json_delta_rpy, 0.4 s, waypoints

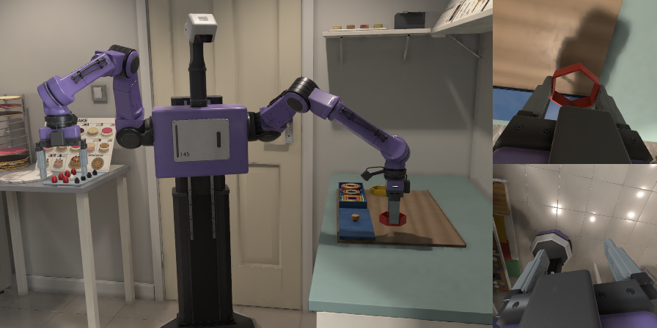R 521 -389 1064, 0 0 -100, 0 -100 0, 94. L 458 573 857, 0 0 -100, 93 -36 0, 70. Camera 1881 -90 1344, -97 14 -20, 14 99 -2

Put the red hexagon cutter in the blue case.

{"right": {"position": {"x": 0.0, "y": 0.2, "z": 0.1}}, "left": {"position": {"x": -163.2, "y": 9.5, "z": 16.3}, "rotation": {"roll": -0.3, "pitch": 0.2, "yaw": -10.4}, "grip": 0.65}}
